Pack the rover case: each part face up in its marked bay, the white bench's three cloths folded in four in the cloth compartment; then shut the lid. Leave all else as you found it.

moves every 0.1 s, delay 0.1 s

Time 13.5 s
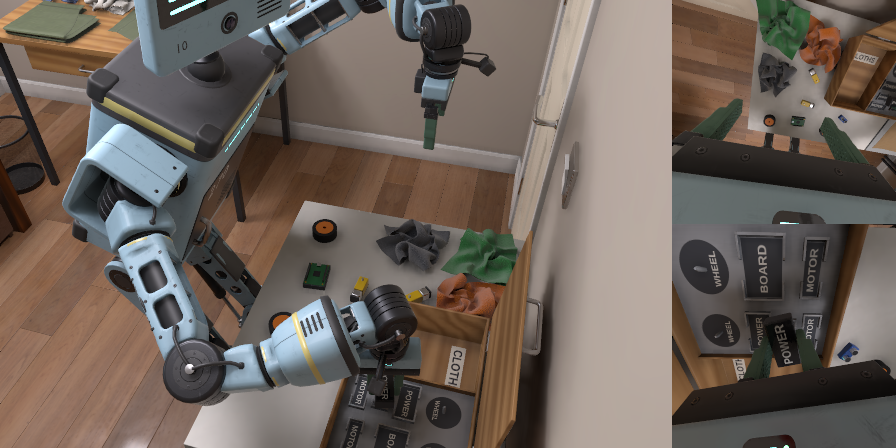C543 R520746401500600501401500510033e446708386 L546681507500600500471500404110e517634577

R520500500499513500500
R517500499499511500500
R513499499500508499500
R508500500500505499500
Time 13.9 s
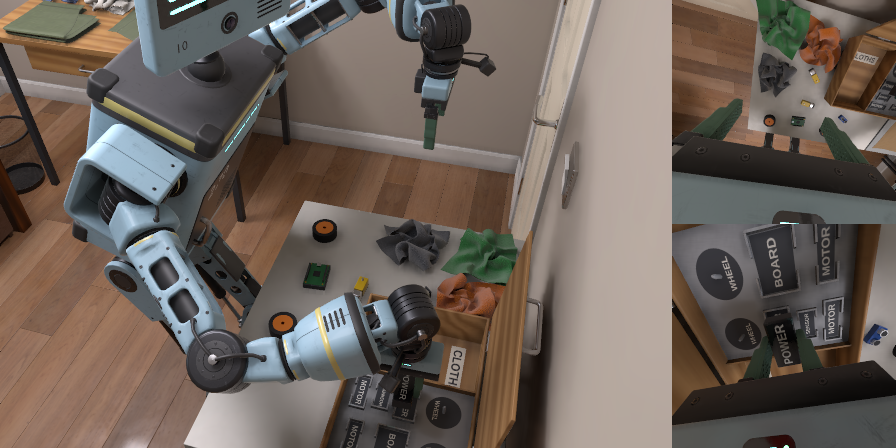C543 R528746400500600500404500527033e453708391 L546681507500600500471500404110e517634577

hold
hold
hold
R500503500
R501507500
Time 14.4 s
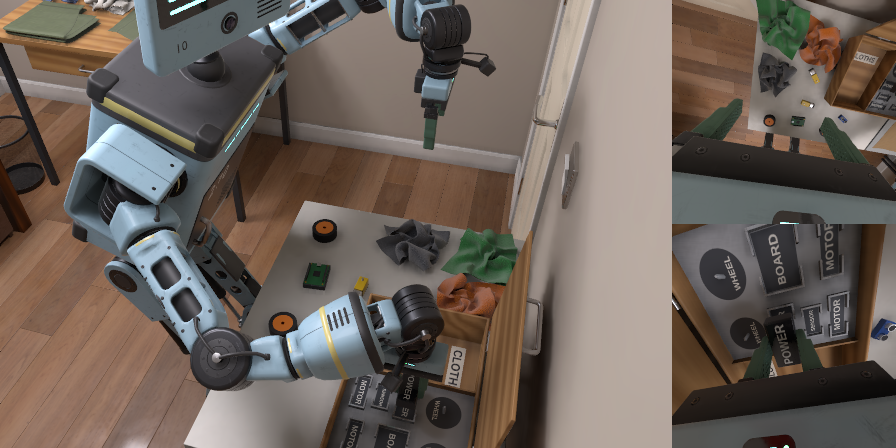C543 R528746400500600500404500529033e453708391 L546681507500600500471500404110e517634577

R501512500
R501515500
R501514500
R501509500
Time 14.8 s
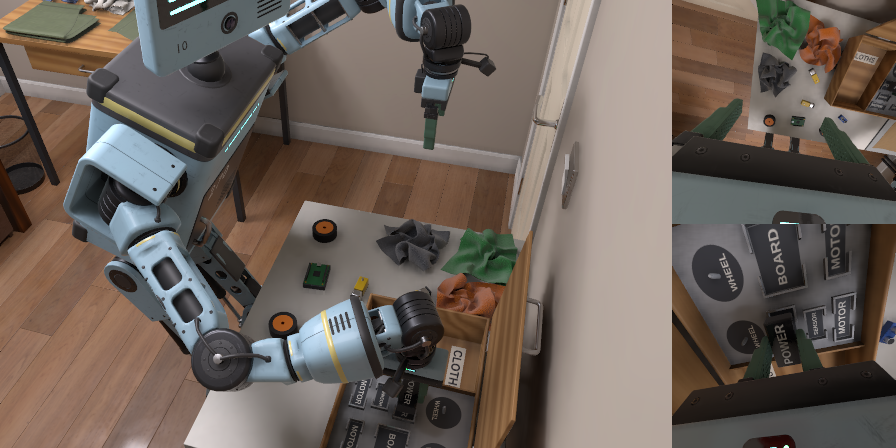C543 R529752400500600500404500529033e453710392 L546681507500600500471500404110e517634577

R501504500
hold
hold
hold
